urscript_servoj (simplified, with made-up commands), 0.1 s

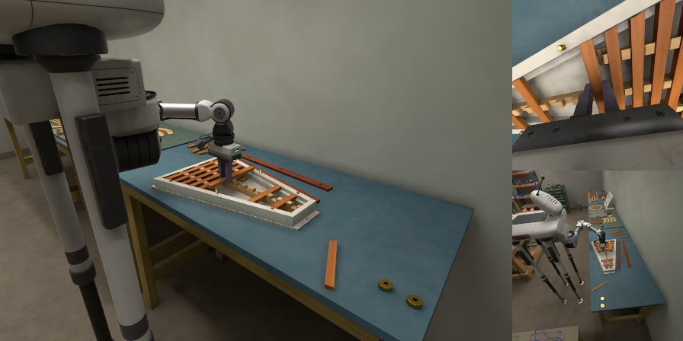R joints -80 92 88 136 88 90 124, 570 72 65, 0 0 -100, -1 100 0, 18. Torso joints 595. Base. Camera -29 -609 468, 68 62 -39, 67 -74 -1
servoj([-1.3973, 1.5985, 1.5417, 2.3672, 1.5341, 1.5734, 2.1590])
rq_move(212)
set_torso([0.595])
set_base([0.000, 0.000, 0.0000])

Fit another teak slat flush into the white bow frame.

servoj([-1.3973, 1.5921, 1.5584, 2.3681, 1.5509, 1.5663, 2.1582])
rq_move(254)
